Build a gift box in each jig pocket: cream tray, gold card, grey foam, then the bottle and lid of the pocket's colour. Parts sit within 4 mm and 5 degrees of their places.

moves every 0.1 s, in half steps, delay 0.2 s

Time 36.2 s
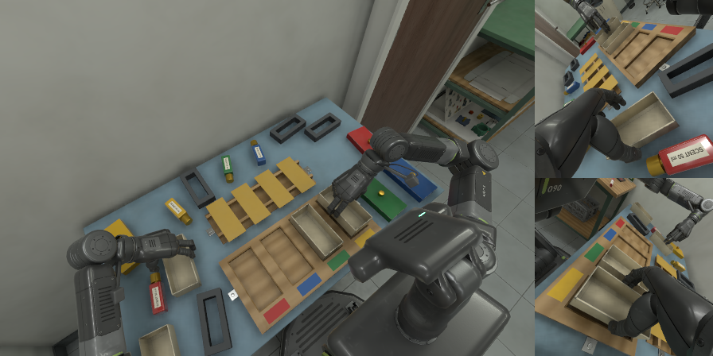C557 R557676336501600500419501441068t516506624i524589625m506590626r490542557l478542552e647653360 L434679295500600500410500456084t515502624i524404625m506404625r490460566l479461559e437649218

hold
L502496501
R502500501 L504496501
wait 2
R502498499
hold
L502500499
R502500499 L504504499
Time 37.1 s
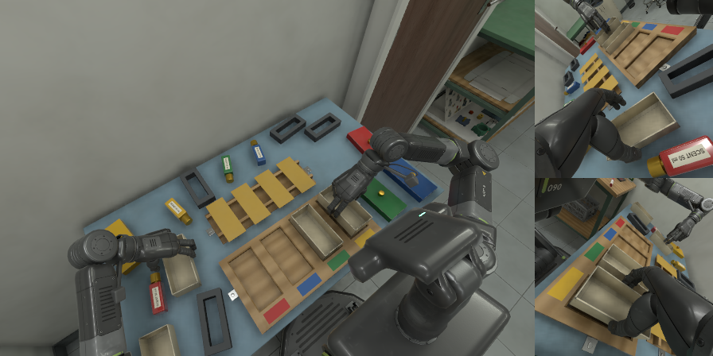C557 R557677336501600500419501441068t516506624i524589625m506590626r490542557l478542552e647653360 L435679295500600500410500456084t515502624i524404625m506404625r490460566l479461559e437649218

R502502499499500502500 L505512497
R502506499499500504500e508496494 L503520497
R504508499 L502522499501500498500t500495500i500504500m500503500
R504512499 L502518499t500493500i500506500m500505500
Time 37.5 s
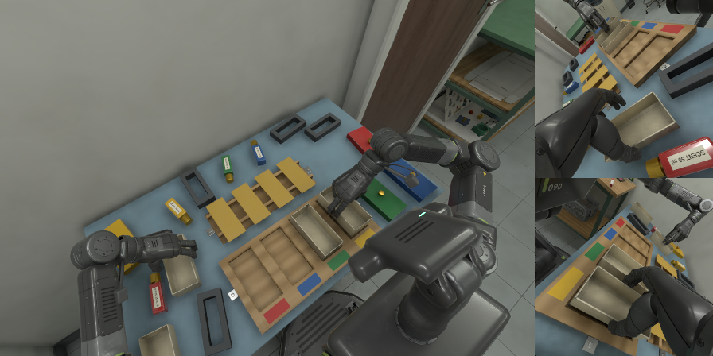C557 R557677336500600500419500441068t516506624i524589625m506590626r490542557l478542552e647653360 L435681295500600500410500456084t515502624i524404625m506404625r490460566l479461559e437650218

R502518499 L501514498t500493500i500506500m500505500
R500518500 Lt500494500i500506500m500505500
R500514500 Lm500505500
R502506499 Li500502500m500501500
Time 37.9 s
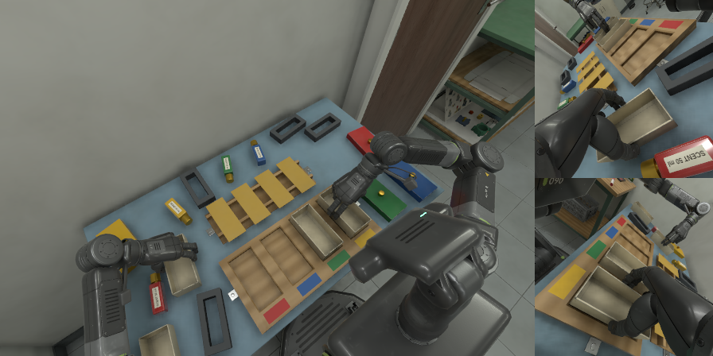C557 R557681336499600499419499441068t516506624i524589625m506590626r490542557l478542552e649653359 L435685295501600500410501456072t515496624i524410625m506409625r490460566l479461559e437651217

Lt500492500i499504500m500502500r500499498l500500499
Lt500491501r500500497l501500497
Lt500490500i499505500m500504500
Rt501506500i499497500 L502496499r500500497l501499497
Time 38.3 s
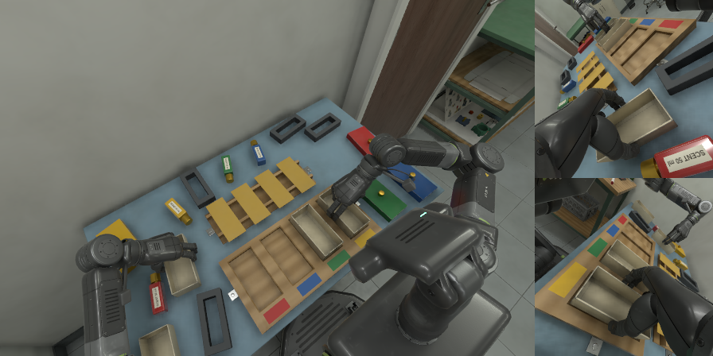C557 R557682336499600499419499441068t516506624i524589625m506590626r490542557l478542552e650654358 L435685295501600500410501456069t515495624i524411625m506410625r490460565l478461559e437651217

Rt500502500i500499500m500499500 L502488499i500506501r500500497
Rt500499500i500501500m500501500 L506476500l500500498
Rt500499500i500501500m500502500 L518458497500498500500r500500497l500500498
R501496498t500498500i500502500m500502500 L533446494
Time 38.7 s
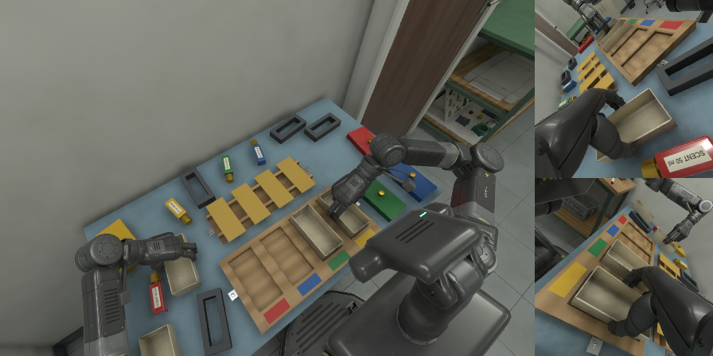C557 R557682336499600499419499441069t516505624i524590625m506590626r490542557l478542552e650654358 L435684295501600500410501456068t515494624i524411625m506411625r490460561l479460555e437651217

R500486500t500498500i500503500m500503500 L559448489500494500500
R497474503t500494500i500505500m500505500r500500501l500499501 L583460486500492500500t501491500r500499499l500499499
R483460518m500503500r500498503l501498503 L597478481500492500500
R465454538t499500500i500498500m500498500r500499506l500499503 L600492482500490500500e504496464
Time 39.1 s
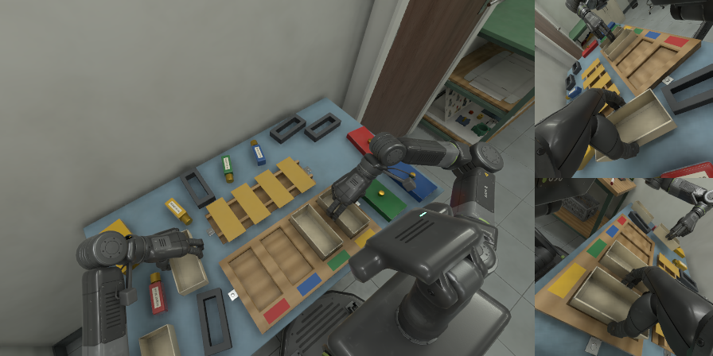C557 R557681336499600499419499441075t516503624i524593625m506593626r490542557l478541552e649654359 L444674293500600500412500453068t515494624i524411626m506411625r490460559l479460553e437648215

R444464559i500496500 L600498482500490500500r500499499e504494470
R430482572r500500504l500500502 L600498482501492498500e504494478
R424492579 L600500482501492498500
R424498579r500500502l501500502 L596502483499490498500
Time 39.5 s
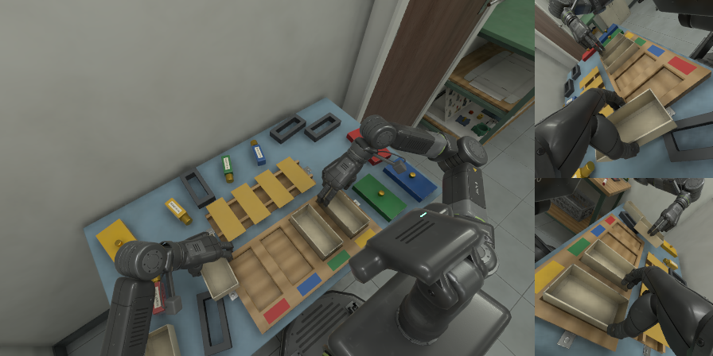C557 R548673346499600499419499441076t515501624i524592625m506592626r490541563l478540556e640652363 L465672290499600500415499447068t515494624i524411626m506411625r490459558l478459553e438647208

R427504577e420496517 L585506484501492498500
R432512575r500500501l500500502 L572512487501494498500
R447528558l500500501 L546514490500496500500
R462544541502498501500 L524514494
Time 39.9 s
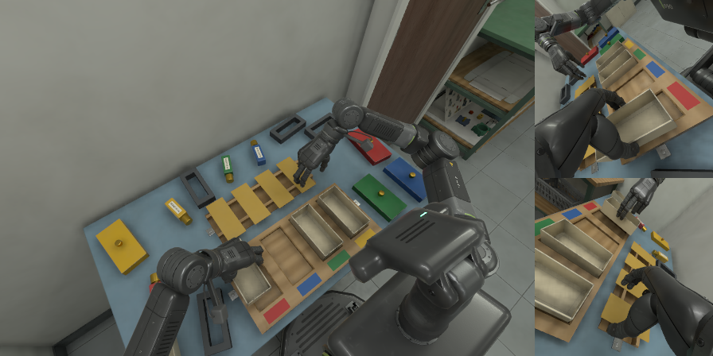C557 R531673362499600499419499441075t515502624i524591625m506592626r490540565l478540558e622652368 L485674287500600500418500442068t515494624i524411626m506411625r490458558l478459553e439647206

R479542523l501499501 L509508498
R493530509 L504502499501500498500
R500516500
hold
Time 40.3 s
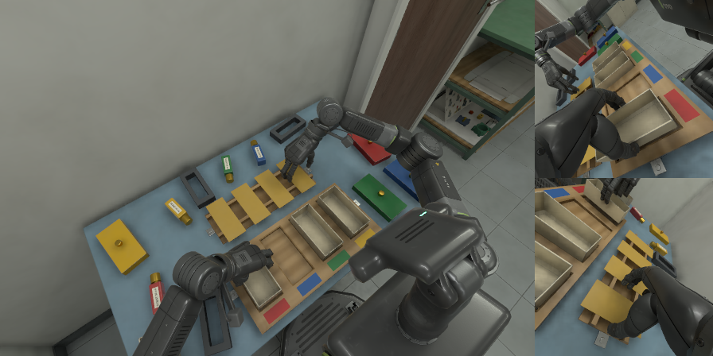C557 R524681370500600499420499440075t515502624i524591625m506592626r490540566l478539559e613655369 L489676286500600500419500441068t515494624i524411626m506411625r490458558l478459553e439647206

hold
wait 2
L501500498
L501502498498500499500
L501506498498498499500
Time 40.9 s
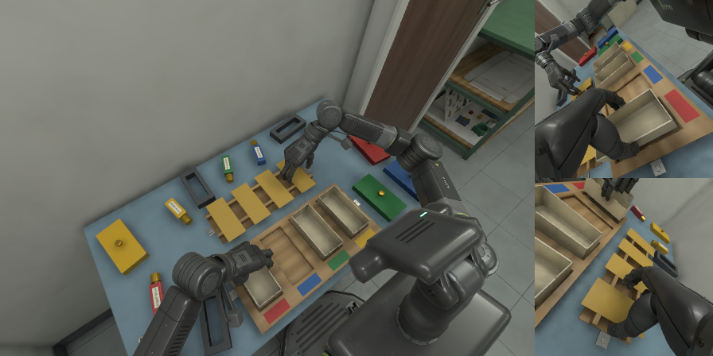C557 R524683370499600499420499440075t515502624i524591625m506592626r490540566l479539559e613656369 L489676286501600500419500441068t515494624i524411626m506411625r490458558l478459553e439647206

L501508498499498498500
L501512498
L501518498498500499500
L502518499
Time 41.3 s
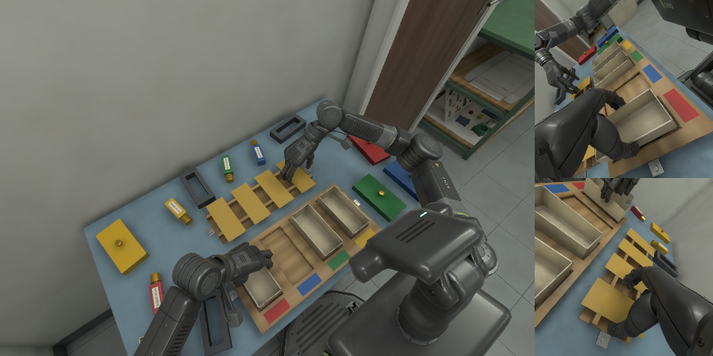C557 R524683370499600499420499440075t515502624i524591625m506592626r490540566l479539559e613656369 L489678286502600499420501440068t515494624i524411626m506411625r490458558l478459553e439648205

L502516501
hold
L501502498
Lt502491500r500499499
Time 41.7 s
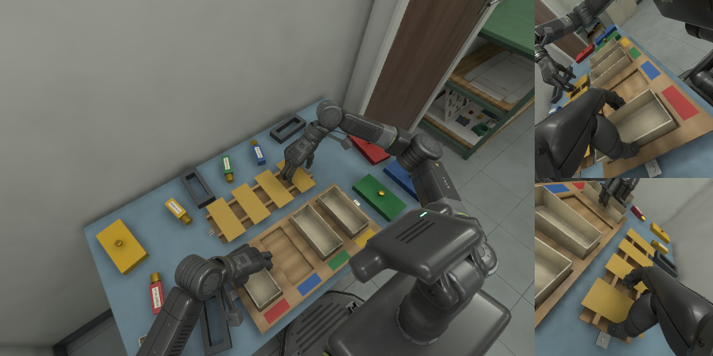C557 R524683370499600499420499440075t515502624i524591625m506592626r490540566l479539559e613656369 L489682286502600498420500440068t515494624i524411626m506411625r490458558l478459553e439649205

hold
Lt501493500i500504500m500503500
Lt500498500i500501500m500501500r500501500
Lt499500500i500499500m500499500
Lt499501500i500499500m500498500
Lt500502500i500498500m500498500
Lt500502500i500498500m500497500
Lt500507500i500495500m500495500r500500502l500500501
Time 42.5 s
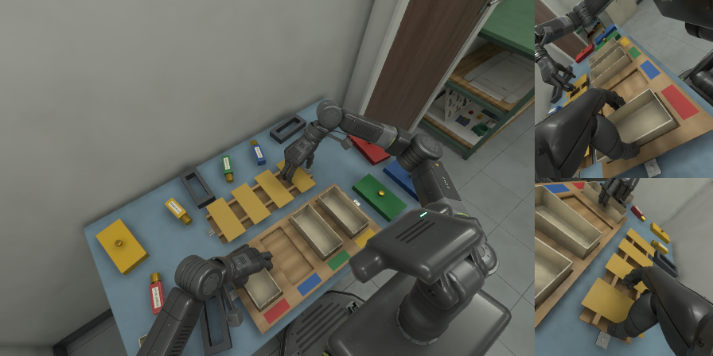C557 R524683370499600499420499440075t515502624i524591625m506592626r490540566l479539559e613656369 L489682286502600498420500440071t515496624i524410626m506409625r490459557l478459552e439649205

Lm500496500l500500503
Lt500504500r500501506
Ll500500503
Lr500500504l501502503
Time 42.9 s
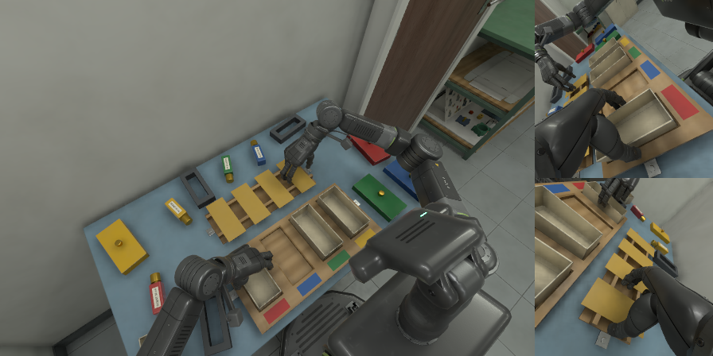C557 R524683370499600499420499440075t515502624i524591625m506592626r490540566l479539559e613656369 L489682286502600498420500440083t515502624i524405626m506404625r490459559l478459554e439649205

Lr500500502l501502503
L502496499r500500502l501501503
L502488499
L499476498l500500501
